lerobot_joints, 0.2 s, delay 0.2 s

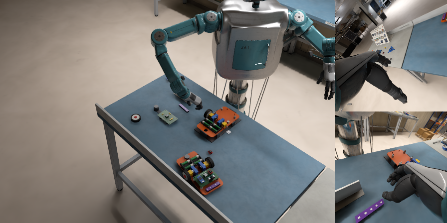R joints 63 77 -101 103 -65 46 124, 268 -336 61, -37 -1 -93, 37 92 -16, 30, tips 15 24 124, 23 69 125, 6 70 125. L joints 47 45 -21 122 46 -105 38, 467 280 327, 0 0 -100, -100 0 0, 96, tips 15 12 123, 21 -106 124, 4 -106 125. Torso joints 430. Base. Camera 1694 -547 1389, -72 3 -69, 4 100 0
{"right_j1.pos": 62.9, "right_j2.pos": 77.3, "right_j3.pos": -101.1, "right_j4.pos": 102.9, "right_j5.pos": -65.3, "right_j6.pos": 46.4, "right_j7.pos": 123.8, "right_grip.pos": 32, "right_thumb_x.pos": 15.0, "right_thumb_y.pos": 24.2, "right_thumb_z.pos": 124.2, "right_index_x.pos": 23.5, "right_index_y.pos": 69.5, "right_index_z.pos": 125.1, "right_middle_x.pos": 6.3, "right_middle_y.pos": 69.7, "right_middle_z.pos": 125.1, "left_j1.pos": 47.2, "left_j2.pos": 44.6, "left_j3.pos": -21.0, "left_j4.pos": 122.0, "left_j5.pos": 46.2, "left_j6.pos": -105.3, "left_j7.pos": 37.6, "left_grip.pos": 100, "left_thumb_x.pos": 15.2, "left_thumb_y.pos": 12.0, "left_thumb_z.pos": 123.1, "left_index_x.pos": 21.2, "left_index_y.pos": -105.7, "left_index_z.pos": 124.2, "left_middle_x.pos": 4.1, "left_middle_y.pos": -106.2, "left_middle_z.pos": 125.3, "t1.pos": 430.3, "forward.pos": 0.0, "left.pos": 0.0, "turn_left.pos": 0.0}

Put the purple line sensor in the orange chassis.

{"right_j1.pos": 62.2, "right_j2.pos": 77.7, "right_j3.pos": -99.7, "right_j4.pos": 103.4, "right_j5.pos": -66.2, "right_j6.pos": 50.9, "right_j7.pos": 107.1, "right_grip.pos": 32, "right_thumb_x.pos": 14.6, "right_thumb_y.pos": 23.8, "right_thumb_z.pos": 124.4, "right_index_x.pos": 23.5, "right_index_y.pos": 69.7, "right_index_z.pos": 125.1, "right_middle_x.pos": 6.2, "right_middle_y.pos": 70.4, "right_middle_z.pos": 125.7, "left_j1.pos": 47.2, "left_j2.pos": 44.6, "left_j3.pos": -21.0, "left_j4.pos": 122.0, "left_j5.pos": 46.2, "left_j6.pos": -105.3, "left_j7.pos": 37.6, "left_grip.pos": 100, "left_thumb_x.pos": 15.2, "left_thumb_y.pos": 12.0, "left_thumb_z.pos": 123.1, "left_index_x.pos": 21.2, "left_index_y.pos": -105.7, "left_index_z.pos": 124.2, "left_middle_x.pos": 4.1, "left_middle_y.pos": -106.2, "left_middle_z.pos": 125.3, "t1.pos": 430.2, "forward.pos": -0.1, "left.pos": -0.1, "turn_left.pos": 0.0}
